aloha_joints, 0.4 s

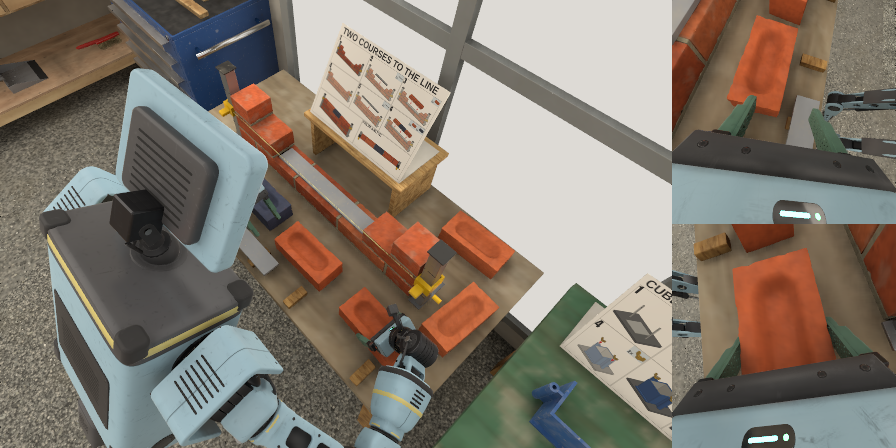R joints 44 55 -24 99 -84 75 -72, 450 -297 46, 3 67 -74, 100 -5 0, 103. L joints 52 49 -33 126 -96 71 -36, 402 135 136, 5 -71 -71, -100 -7 0, 74. Torso joints 388. Base. Camera 130 -490 1191, 35 39 -85, 74 -67 0
[0.910, 0.862, -0.570, 2.198, -1.681, 1.247, -0.626, 0.67, 0.764, 0.967, -0.412, 1.722, -1.468, 1.313, -1.257, 0.94, 0.388, 0.000, 0.000, 0.000]

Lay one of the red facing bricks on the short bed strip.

[0.906, 0.866, -0.568, 2.201, -1.680, 1.244, -0.627, 0.67, 0.774, 0.983, -0.404, 1.756, -1.458, 1.322, -1.222, 0.81, 0.388, 0.000, 0.000, 0.000]
